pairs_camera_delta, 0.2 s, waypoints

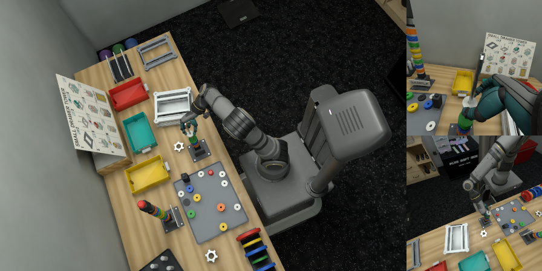R -60 -12 1419, 13 82 56, -99 5 15, 15, tips 13 20 104, 12 58 105, 5 37 57. Base. Camera 2268, -16 -37 -92

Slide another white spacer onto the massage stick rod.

position x=+7 y=+18 z=+44 rotation rx=-0.1 ry=-0.2 rz=+0.0 grip=-15 thumb thumb_x=+0 thumb_y=+8 thumb_z=-2 index index_x=+1 index_y=-7 index_z=-1 middle middle_x=+0 middle_y=+0 middle_z=-1 | base forward=+1 left=+0 turn_left=+0.0
